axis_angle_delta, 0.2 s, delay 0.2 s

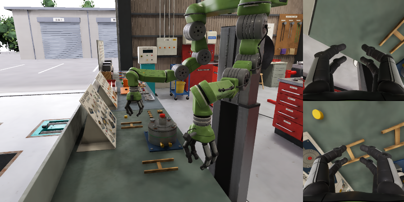R 460 -311 75, 0 0 -100, -74 67 0, 32, tips 19 -24 147, 18 24 147, -18 24 147, -18 -24 146. L 514 354 100, -1 0 -100, 18 -98 0, 37, tips 19 27 146, 18 -26 147, -18 -26 147, -18 27 146. Base. Camera 991 839 519, -48 -83 -28, -87 50 -1

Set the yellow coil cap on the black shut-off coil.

right position: 1.3 -9.5 -1.5; rotation: -0.06 0.05 -1.00 5.4; gripper: 3.2; thumb: 0.0 0.0 0.0; index: 0.0 0.0 0.0; middle: 0.0 0.0 0.0; ring: 0.0 0.0 0.0
left position: 0.0 0.0 0.0; gripper: 3.8; thumb: 0.0 0.0 0.0; index: 0.0 -0.1 0.0; middle: 0.0 0.0 0.0; ring: 0.0 0.0 0.0
base: 0.0 0.0 0.0
